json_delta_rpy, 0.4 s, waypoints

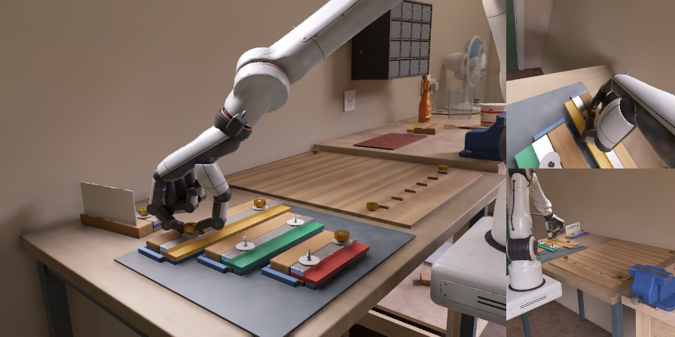R 524 426 33, -1 0 -100, 87 50 -1, 7, tips 23 45 155, 26 85 156, 9 63 98, -14 59 88, -31 58 79. Camera -38 858 317, 67 -71 -24, -73 -68 -4

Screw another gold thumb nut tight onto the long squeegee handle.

{"arm": {"position": {"x": -0.1, "y": 0.5, "z": 0.3}, "rotation": {"roll": 0.0, "pitch": -0.1, "yaw": 0.0}, "grip": 0.10, "thumb": {"thumb_x": -2.2, "thumb_y": -3.6, "thumb_z": -0.8}, "index": {"index_x": 3.2, "index_y": 4.9, "index_z": -0.8}, "middle": {"middle_x": 0.0, "middle_y": 0.0, "middle_z": -0.1}, "ring": {"ring_x": 0.0, "ring_y": 0.0, "ring_z": 0.2}, "little": {"little_x": 0.3, "little_y": 0.0, "little_z": 0.0}}}
